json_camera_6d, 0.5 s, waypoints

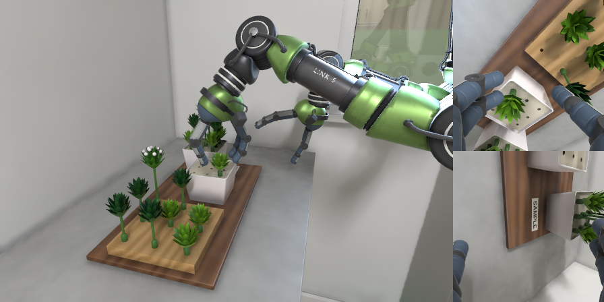R 147 -28 796, -69 63 36, -71 -69 -15, 126, tips 0 -75 146, 12 74 147, -12 74 147. L -16 11 591, -5 87 49, -93 14 -34, 50, tips 0 33 146, 12 -34 147, -12 -34 147. Base. Camera 1216, 0 -93 -37
{"right": {"position": [0.147, -0.028, 0.796], "rotation": [-0.153, 0.365, -0.918, -0.710, -0.687, -0.154], "gripper": 0.126, "thumb": [0.000, -0.075, 0.146], "index": [0.012, 0.074, 0.147], "middle": [-0.012, 0.074, 0.147]}, "left": {"position": [-0.016, 0.011, 0.591], "rotation": [0.369, 0.470, -0.802, -0.928, 0.143, -0.343], "gripper": 0.050, "thumb": [0.000, 0.033, 0.146], "index": [0.012, -0.034, 0.147], "middle": [-0.012, -0.034, 0.147]}, "base": [0.000, 0.000, 0.000]}

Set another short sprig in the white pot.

{"right": {"position": [0.146, -0.027, 0.797], "rotation": [-0.154, 0.364, -0.919, -0.711, -0.686, -0.153], "gripper": 0.126, "thumb": [0.000, -0.075, 0.146], "index": [0.012, 0.074, 0.147], "middle": [-0.012, 0.074, 0.147]}, "left": {"position": [-0.072, 0.097, 0.478], "rotation": [0.368, 0.469, -0.803, -0.928, 0.141, -0.344], "gripper": 0.051, "thumb": [0.000, 0.034, 0.146], "index": [0.012, -0.034, 0.147], "middle": [-0.012, -0.034, 0.147]}, "base": [0.000, 0.000, 0.000]}
